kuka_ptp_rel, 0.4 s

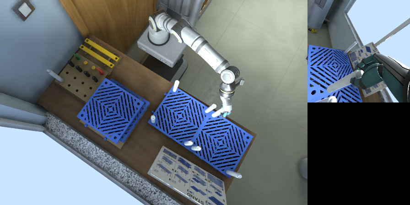R joints -62 43 17 46 -41 59 45, 332 565 280, 9 6 -99, 79 60 11, 17, tips 13 25 104, 19 53 105, 3 55 105. Torso joints 503. Base. Camera 675 377 1264, -18 -13 -98, -55 83 -1

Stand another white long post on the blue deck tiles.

PTP_REL {A1 -1.47, A2 -0.54, A3 -2.33, A4 10.59, A5 -2.69, A6 -8.47, A7 7.17}
GRIP(1.8)
